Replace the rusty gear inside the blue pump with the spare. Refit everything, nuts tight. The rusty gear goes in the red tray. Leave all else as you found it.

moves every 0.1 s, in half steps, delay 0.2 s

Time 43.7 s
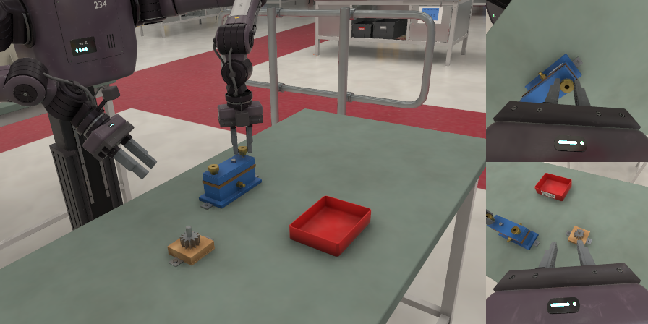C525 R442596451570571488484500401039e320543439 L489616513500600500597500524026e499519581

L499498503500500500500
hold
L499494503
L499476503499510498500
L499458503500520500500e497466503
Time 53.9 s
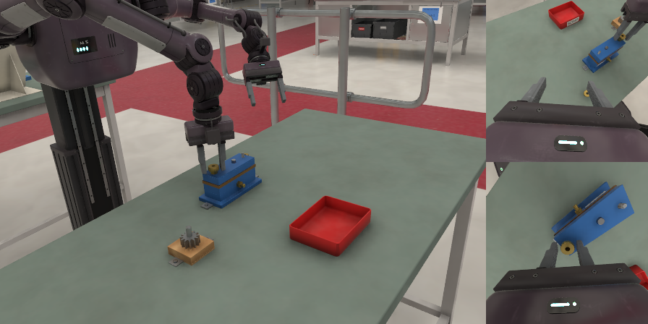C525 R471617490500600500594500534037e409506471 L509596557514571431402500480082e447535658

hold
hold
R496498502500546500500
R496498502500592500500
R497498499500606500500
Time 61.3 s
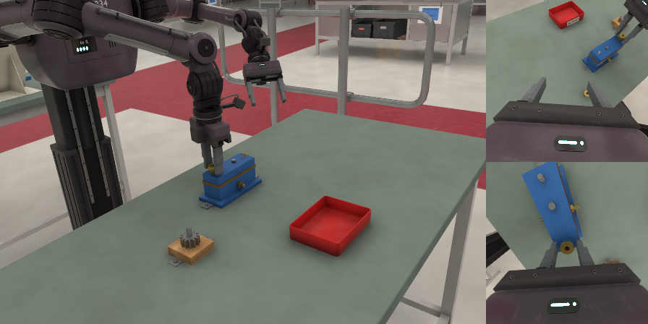C525 R471617490500600500543500410037e407519464 L510596557514571431402500480082e447535658

R498498501498606501500e505508502
R498498501500608500500e504500505
R496498502500608500500e503496503
R496498500500608500500e502502504
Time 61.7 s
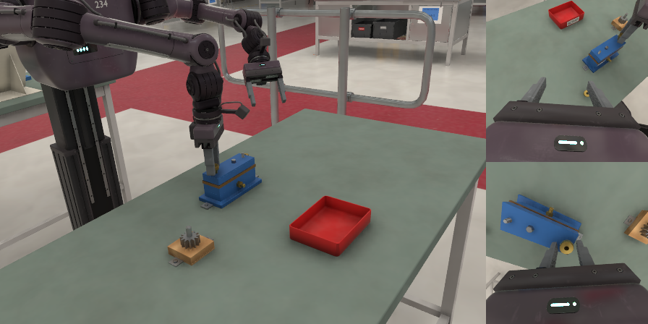C525 R471617490500600500464500407037e407521463 L510596557514571431402500480082e447535658

R497498499500608500500e502504505
R497498499500608500500e504496505
R497498499500608500500e502502505
R496500502500606500500e504506505 Le504498500
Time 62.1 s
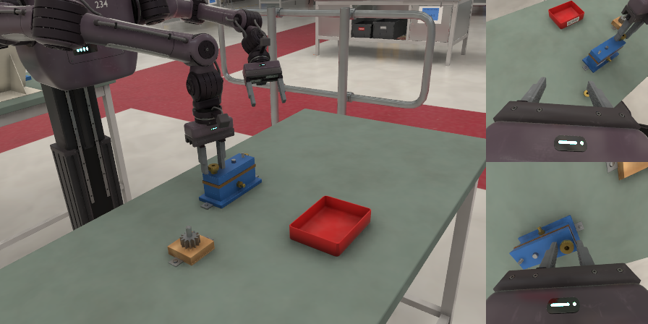C525 R471617490500600500407500463037e407521463 L510596557514571431402500480082e447535658

R496498502500608500500e503502503
R497496499500608500500e503498507
R496502500500608500500e504502505
R498498501500608500500e504502505 Le504506498
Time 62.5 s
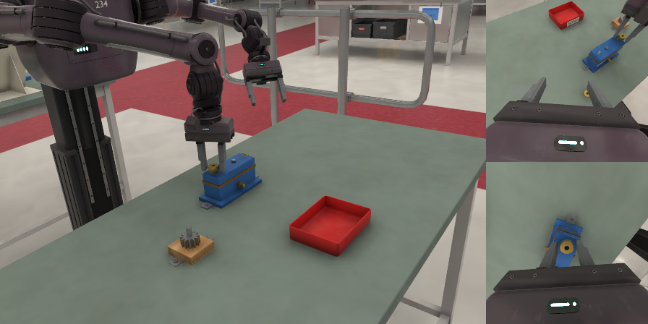C525 R471617490500600500414500551037e407521463 L510597557514571431402500480082e447535658

R497498499500608500500e503500503
R496500500500608500500e502504505
R496498500500608500500e503498503
R496498500500608500463e503504503
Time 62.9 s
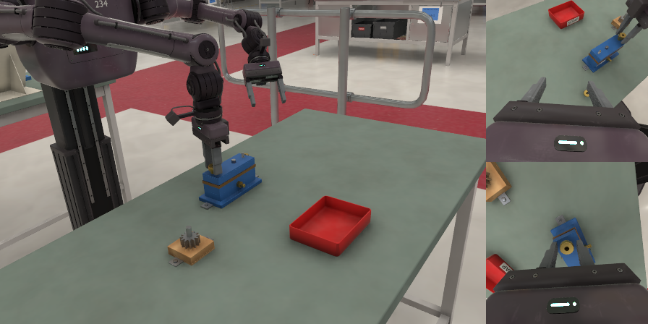C525 R471617490500600500469500595037e407521463 L510597557514571431402500480082e447535658

R498498501500608500500
R497498499500594500500
R496500500500518500500
R497498499502436499500e504482505
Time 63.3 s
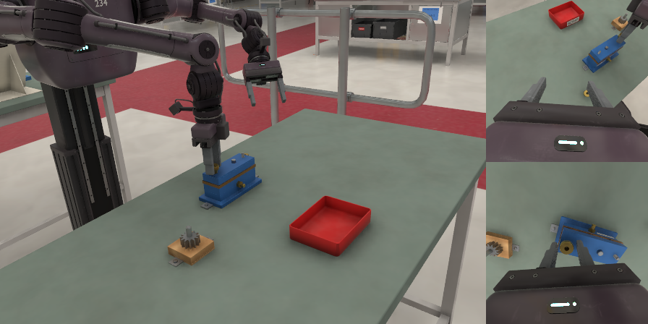C525 R471617490500600500547500588037e406524463 L510597557514571431402500480082e447535658

R496498502500398500500
R496496502500392500500e509468516
R496498500500392500500
R497498499499392498500
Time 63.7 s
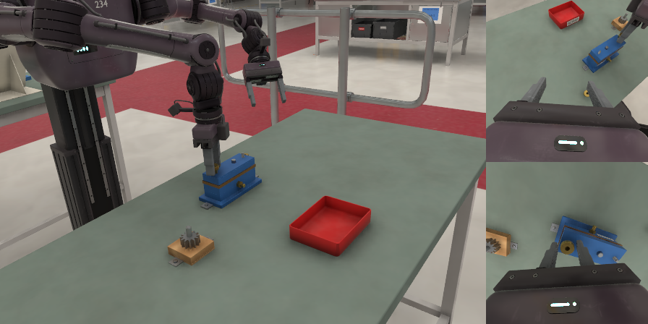C525 R471617490500600500504500600037e407519464 L510596557514571431402500480082e447535658

R496500502500392500500e509472520
R496500502500392500500
R496500502500392500500
R496500502500392500500
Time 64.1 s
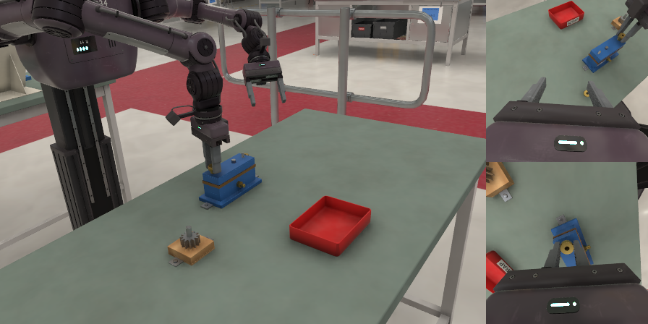C525 R471617490500600500423500564025e408512467 L509597557514571431402500480082e447535658

R496500502500392500500e503496507
R496500502500390500500e503508503
R496500502500392500500e502500504
R496500502500392500500e502500504
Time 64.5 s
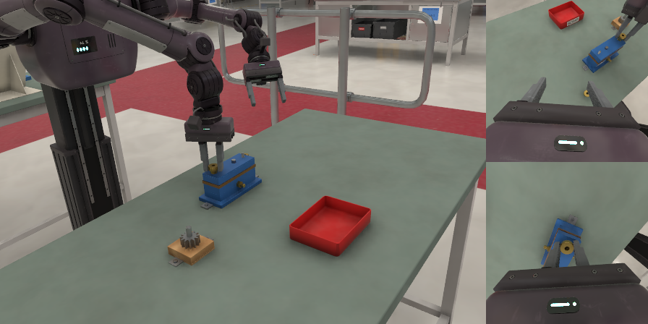C525 R471617490500600500400500497025e408510468 L510597557514571431402500480082e447535658

R496500502500392500500e503508501
R496500502500392500500e502510499
R496500502500392500500e501502502
R496500502500392500500e502498505
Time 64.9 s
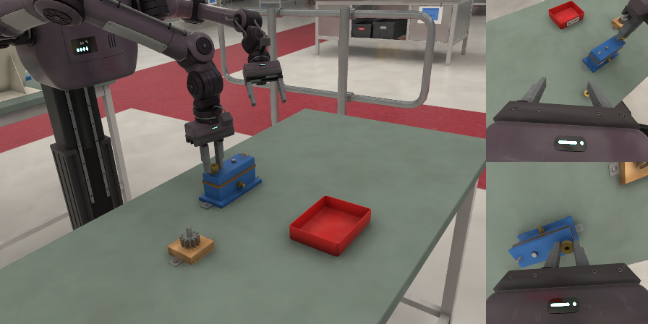C525 R471617490500600500434500425025e408510468 L510596557514571431402500480082e447535658

R496500502500392500500e503506503
R496500500500392500500e503506503
R496500500500392500500e503508503
R496500500500392500500e504506505
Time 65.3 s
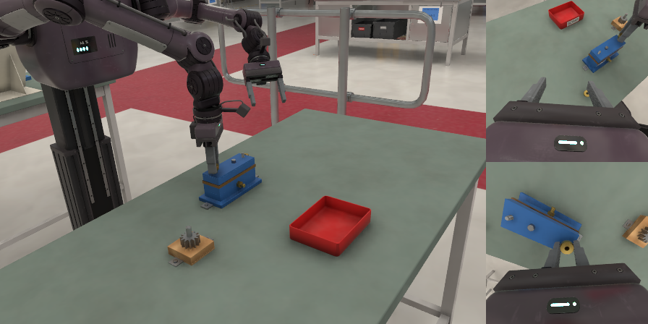C525 R471617490500600500510500401025e408509468 L510596557514571431402500480082e447535658

R496500500500392500500e502498505
R496500500500392500500e502498505
R496500500500392500500e503506503
R496500500500392500512e503508501
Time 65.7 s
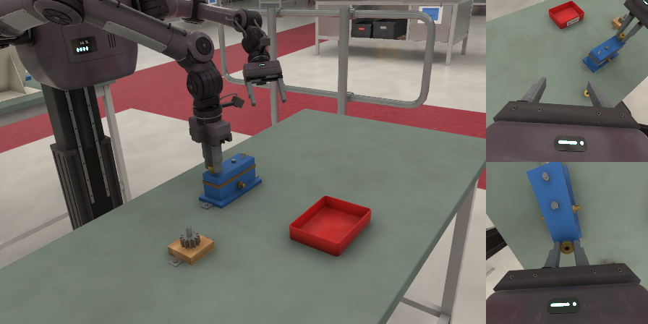C525 R471617490500600500580500439025e408509469 L510597557514571431402500480082e447536658

R496500500500392500500
R496500500500400500500
R496500500500438500500
R496500500500478500500
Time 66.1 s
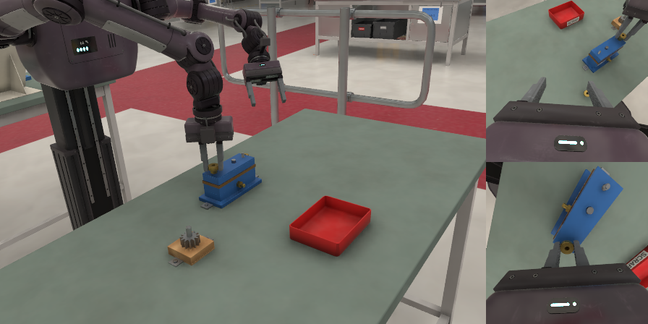C525 R471617490500600500597500525025e409507470 L510596557514571431402500480082e447536658

hold
hold
hold
hold
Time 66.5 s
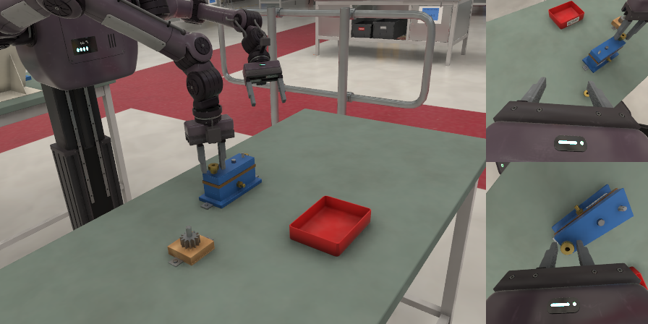C525 R471617490500600500594500534037e409506471 L510596557514571431402500480082e447536658

R498498501500546500500
R498498501500592500500
R497500499500606500500
R495500498500606500500
R496498500500608500500
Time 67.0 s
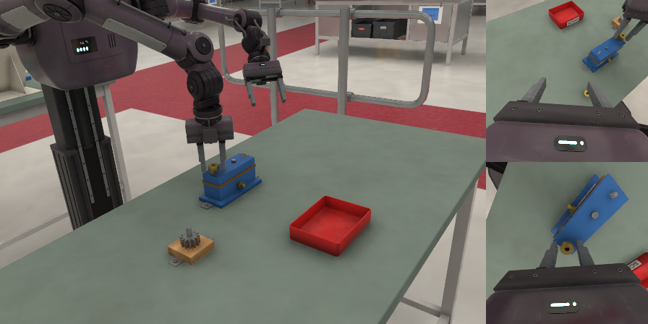C525 R471617490500600500598500481037e408511468 L510597557514571431402500480082e447536658

R498498501500610500500
R496498502500608500500
R496498500500608500500
R497498499500608500500e501518497
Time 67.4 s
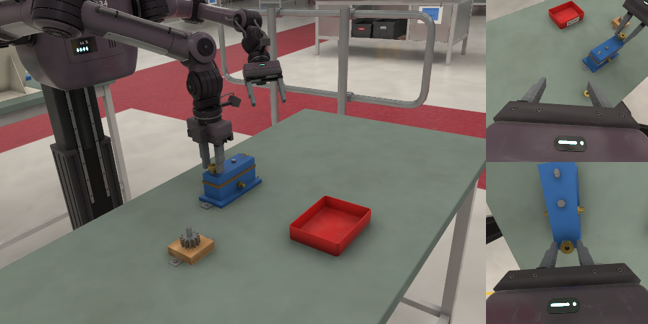C525 R471617490500600500553500415037e407518464 L510596557514571431402500480082e447536658

R497500499500606500500 Le506494499
R498500501500606500500e503504503
R496500500498608501500e506496508 Le504506498
R498494501498608501500e506498508
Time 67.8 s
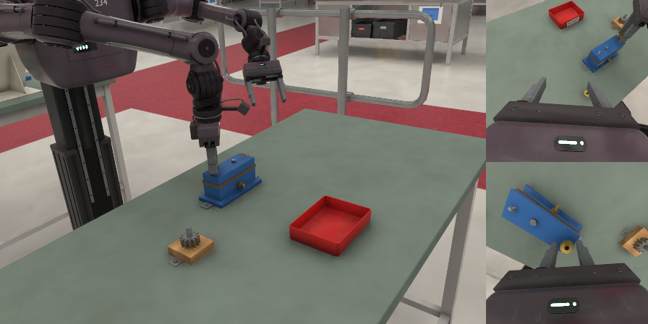C525 R471617490500600501484501401037e406522463 L510597557514571431402500480082e447535658

R496500502500608500500e503502503
R496498500500608500500e503498501
R496498500500608500500e503504501
R496500500500608500500e502504505
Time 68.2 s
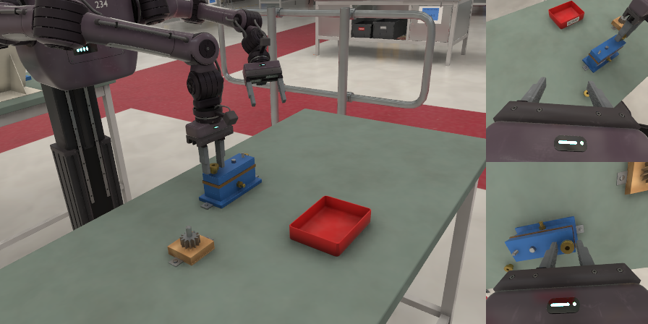C525 R471617490500600500412500453037e407521463 L510596557514571431402500480082e447535658

R497500499500608500500e504496505
R498498501500608500500e504500505
R498498501500608500500e504500505
R496500500500608500500e503500507
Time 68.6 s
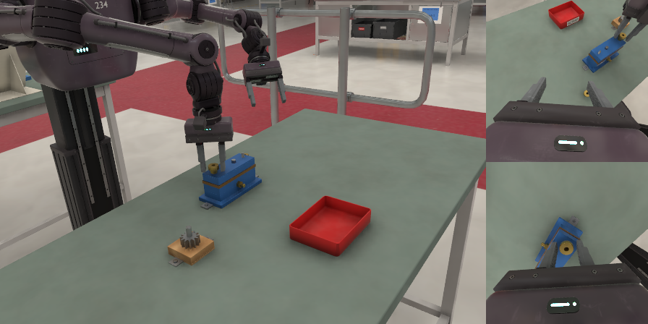C525 R471617490500600500403500523037e407521463 L510596557514571431402500480082e447535658

R497496499500608500500e503504501
R496498502500608500500e503504501
R496500500500608500500e503504501
R496498500500608500500e502500505
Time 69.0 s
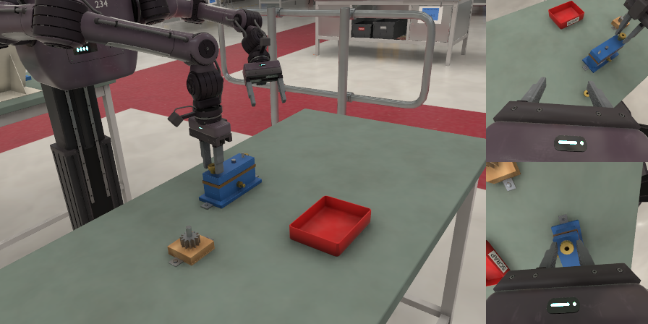C525 R471617490500600500459500591037e407521463 L510597557514571431402500480082e447535658

R497498499500608500463e503502503
R497498499500608500500
R496500500500594500500
R496500500500518500500
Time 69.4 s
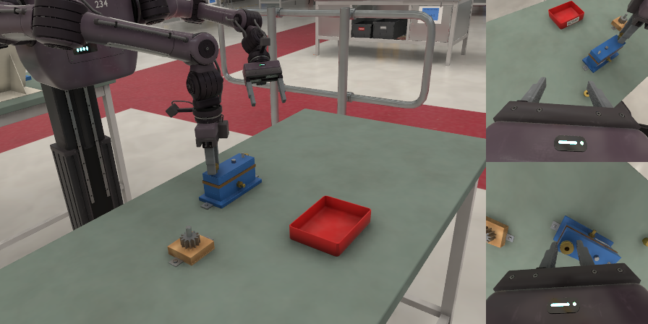C525 R471617490500600500539500592037e406523463 L510596557514571431402500480082e447535658

R498498501500436500500e508480508
R498496501500398500500
R496496502500392500500
R496498502500392500500e506466513
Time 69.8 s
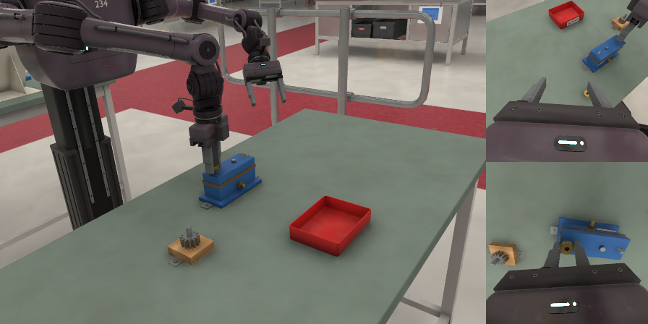C525 R471617490500600500524500597026e407521464 L510597557514571431402500480082e447535658

R496498502500392500500
R496498502500392500500
R496498502500392500500e506468519
R496498502500390500500
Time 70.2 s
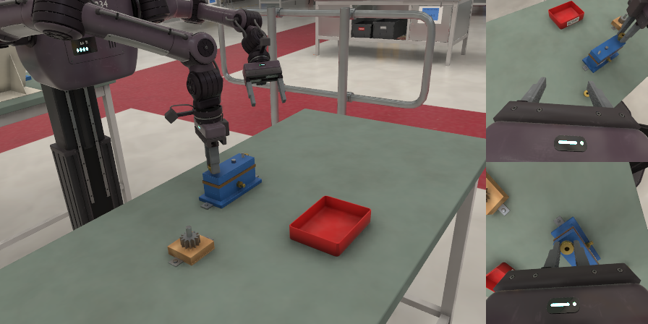C525 R471617490500600500438500578026e408514466 L510596557514571431402500480082e447536658

R496498502500392500500e506486515
R496498502500392500500e502498504
R496498502500392500500e501502502
R496498502500392500500e502500504
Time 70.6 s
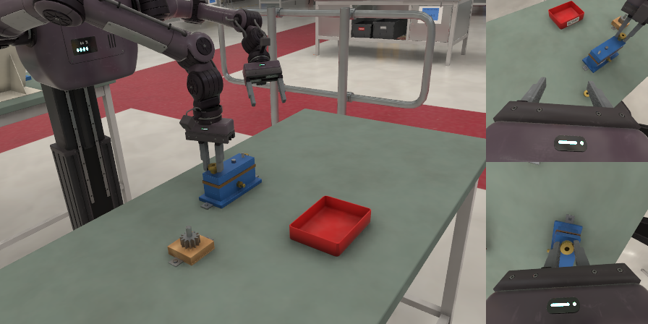C525 R471617490500600500400500507026e408510468 L510597557514571431402500480082e447535658

R496498502500392500500e501500502
R496498502500392500500e503506503
R496498502500392500500e503508501
R496498502500392500500e500502500
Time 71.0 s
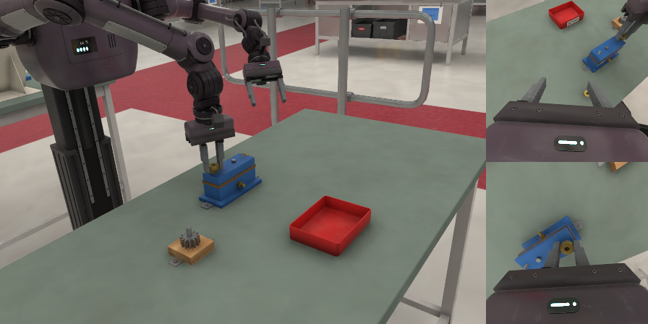C525 R471617490500600500420500440026e408509468 L510597557514571431402500480082e447535658

R495498502500392500500e502498505
R495498502500392500500e502498505
R494498501500392500500e504504505
R496498500500392500500e503508501
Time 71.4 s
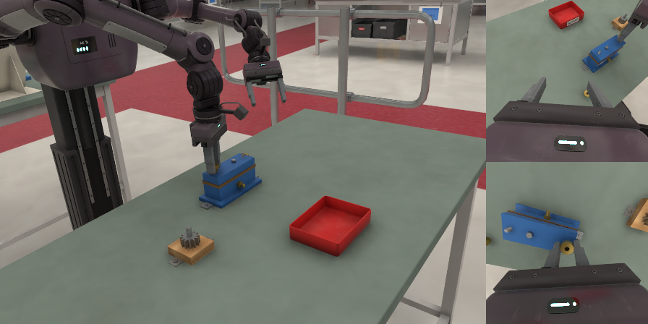C525 R471617490500600500490500401026e408509469 L510597557514571431402500480082e447535658

R496498500500392500500e503506503
R496498500500392500500e502500504
R496498500500392500500e502498505
R496498500500392500500e502500504
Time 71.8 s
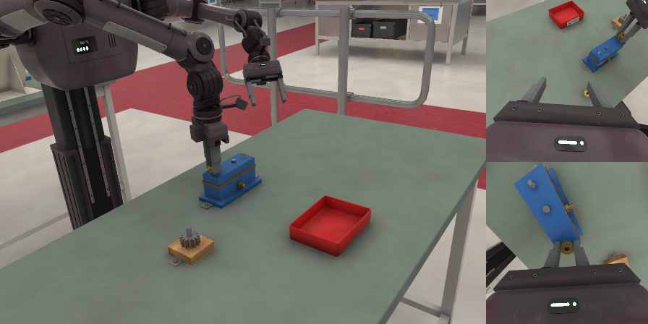C525 R471617490500600500573500432026e408509468 L510597557514571431402500480082e447535658

R496498500500392500511e502498505
R496498500500392500500
R496498500500400500500
R496498500500438500500
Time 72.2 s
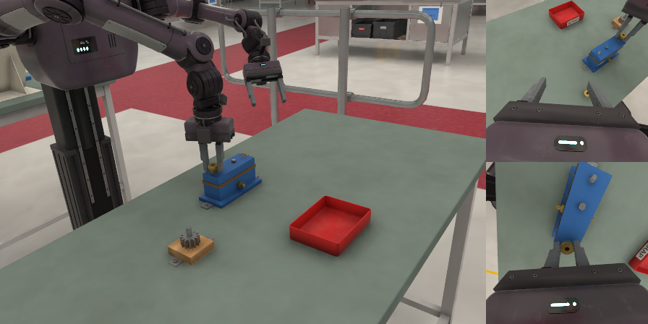C525 R471617490500600500600500496026e409507470 L510597557514571431402500480082e447535658

R496498500500478500500
hold
R497498499
hold
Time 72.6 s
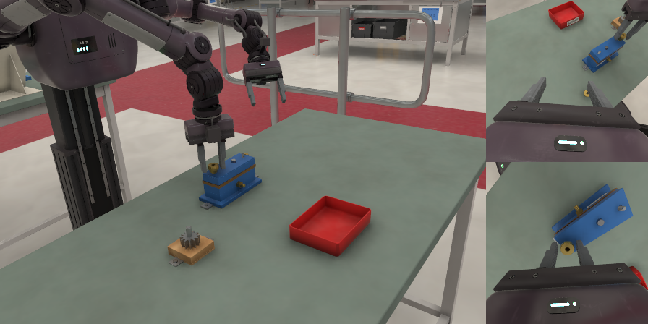C525 R471617490500600500594500534037e409505472 L509596557514571431402500480082e447535658

hold
R498498501499546498500
R498498501500592500500
R497498499500608500500
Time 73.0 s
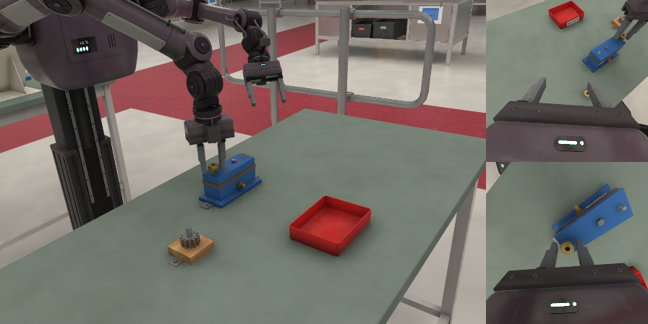C525 R471617490500600500595500530037e409506471 L510597557514571431402500480082e447535658

R497498499500606500500
R496500500500608500500
R496500500500608500500
R496498500500608500500
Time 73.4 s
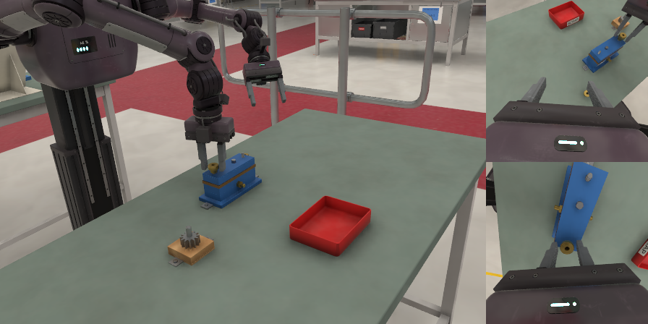C525 R471617490500600500588500452037e408513466 L510597557514571431402500480082e447535658

R496498502500608500500
R497498499500608500500
R497500499500608500500e501516497
R497500499500608500500e503500503
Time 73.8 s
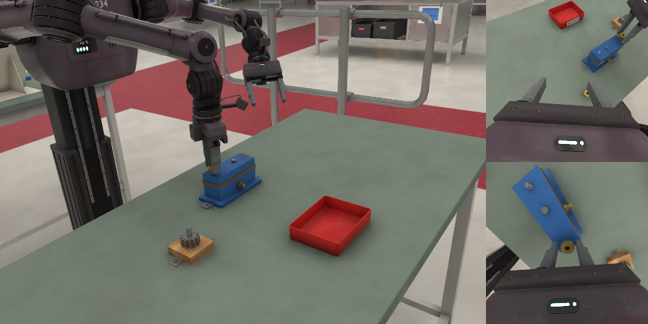C525 R471617490500600500524500403037e407520463 L510596557514571431402500480082e447535658

R498498501500606500500
R496498502500606500500e504504505 Le506498499
R496498500498608501500e505494507 Le505510498
R497498499498608501500e505502507
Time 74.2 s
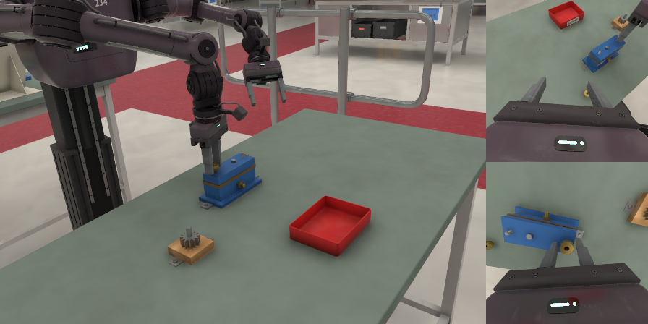C525 R471617490500600501438500422037e407521463 L510597557514571431402500480082e447534658

R496498502500608500500e503500503
R496498500500608500500e503498507
R497498499500608500500e503502501
R496500502500608500500e503502501
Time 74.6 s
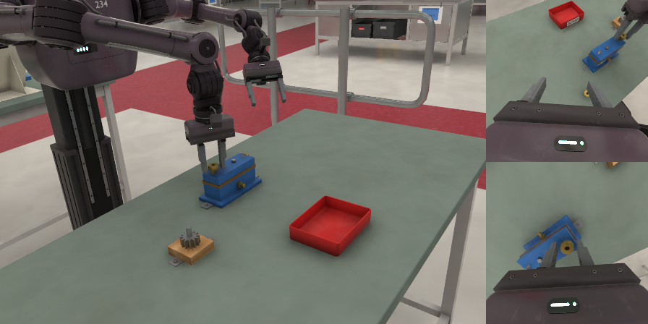C525 R471616490500600500402500482037e407520463 L510596557514571431402500480082e447535658

R496498500500608500500e502502505
R497498499500608500500e503500503
R497500499500608500500e503500503
R497500499500608500500e503504503
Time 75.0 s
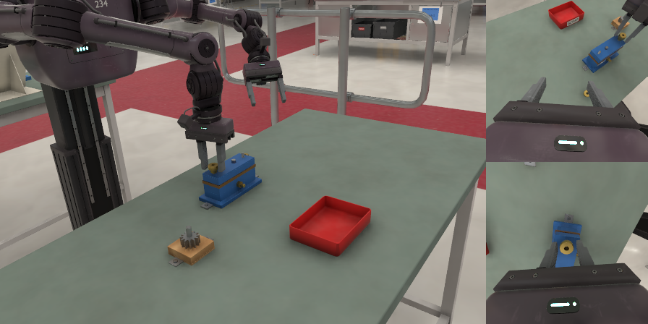C525 R471616490500600500420500559037e407521463 L510596557514571431402500480082e447535658

R496498502500608500500e503500507
R496498500500610500500e503498507
R496498502500608500463
R498498501500608500500e503520501
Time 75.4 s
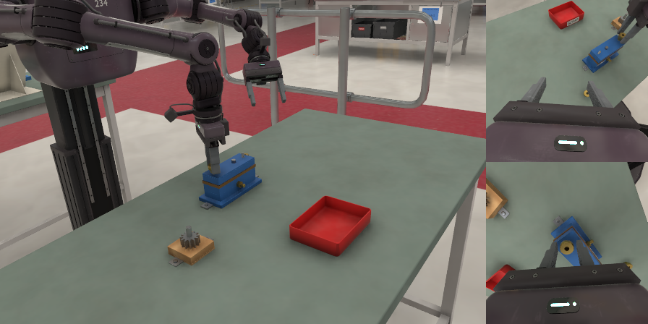C525 R471617490500600500499500600037e407520463 L510597557514571431402500480082e447535658

R497500499500592500500
R496498500500516500500
R496498500500436500500
R497496499499398498500e506468508
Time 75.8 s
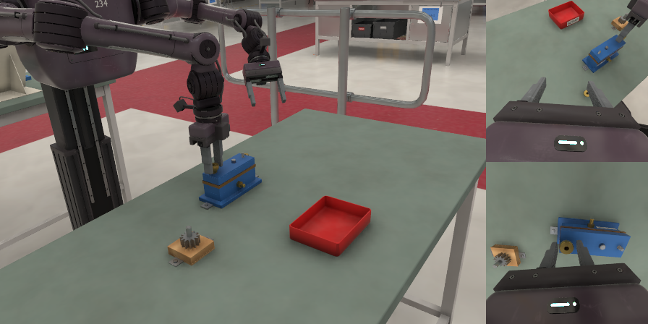C525 R471617490500600500550500587037e406524463 L510597557514571431402500480082e447535658

R496498500500390500500
R496496500500390500500
R496498502500390500500
R496498502500390500500e506466519
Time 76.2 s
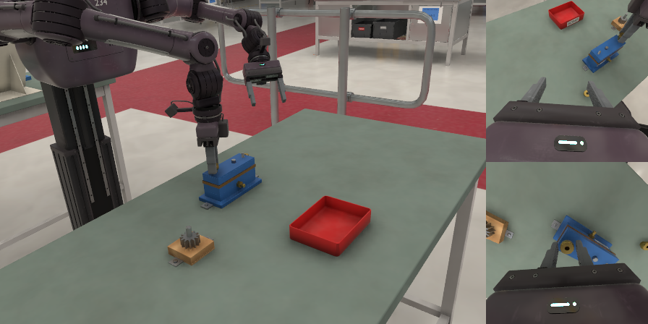C525 R471616490500600500483500598026e407517464 L510596557514571431402500480082e447534658

R496498502500390500500
R496498502500390500500
R496496502500390500500e503482512
R496496502500390500500e503496507
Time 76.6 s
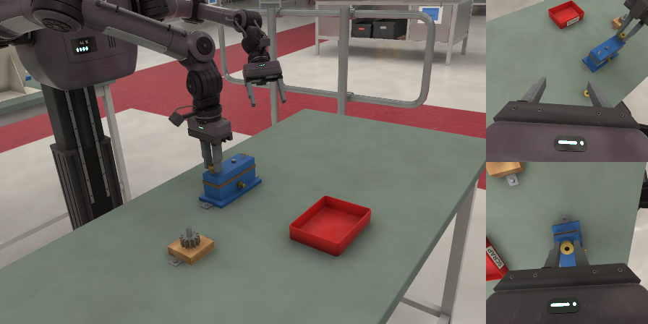C525 R471616490500600500415500553026e408510468 L510597557514571431402500480082e447536658

R496496502500390500500e504504505
R496496502500390500500e502498504
R495496502500390500500e503496507
R495496502500390500500e502498505
